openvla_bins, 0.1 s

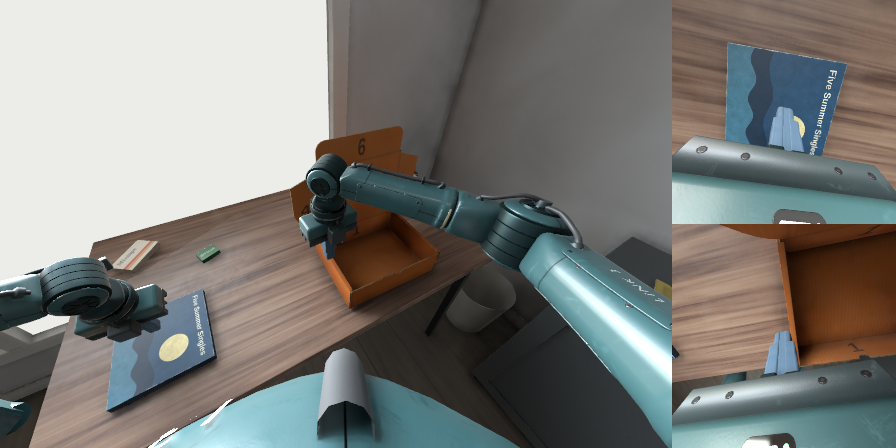R -16 67 555, -1 72 70, 87 -34 36, 0. L -376 208 487, -12 59 79, 90 -27 34, 0. Base. Camera 547, 0 -74 -67

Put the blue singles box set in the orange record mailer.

128 128 128 128 128 128 0 128 129 129 128 128 128 0 128 128 128
